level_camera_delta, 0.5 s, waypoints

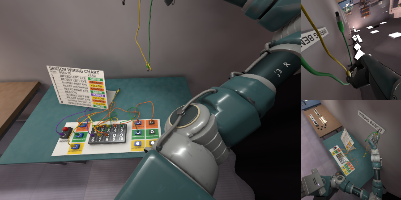R -49 -68 565, -33 -58 75, -92 3 -39, 2, tips 13 35 124, 16 58 126, 7 45 63, -10 43 56, -22 41 51. Base. Head -53 55. Camera 706, 0 82 57, 100 0 0

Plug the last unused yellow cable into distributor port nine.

R484601516487507496498t505526489i505474487m500500501r500500501l501499502 B500500500 E500499
